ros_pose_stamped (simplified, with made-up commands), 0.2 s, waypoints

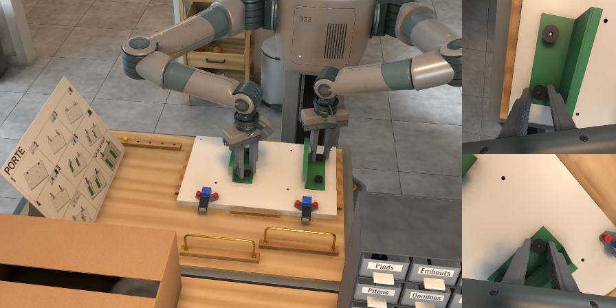R 525 -195 853, 0 0 -100, 60 -80 0, 30. L 426 17 852, -1 0 -100, 32 -95 0, 30. Base. Camera 1725 -68 1935, -76 -11 -65, -13 99 -1
right_pose: {position: {x: 0.5252, y: -0.1953, z: 0.8529}, orientation: {x: -0.948, y: -0.318, z: 0.001, w: 0.002}}
right_gripper: {position: 0.0300}
left_pose: {position: {x: 0.4262, y: 0.0167, z: 0.8523}, orientation: {x: -0.987, y: -0.160, z: 0.005, w: 0.000}}
left_gripper: {position: 0.0301}
base: {forward: 0.0000, left: 0.0000, turn_left: 0.000}

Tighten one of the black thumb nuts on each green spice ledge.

right_pose: {position: {x: 0.5258, y: -0.1947, z: 0.8534}, orientation: {x: -0.796, y: -0.606, z: 0.002, w: 0.002}}
left_pose: {position: {x: 0.4269, y: 0.0170, z: 0.8522}, orientation: {x: -0.883, y: -0.469, z: 0.005, w: -0.001}}
base: {forward: 0.0003, left: -0.0005, turn_left: 0.000}
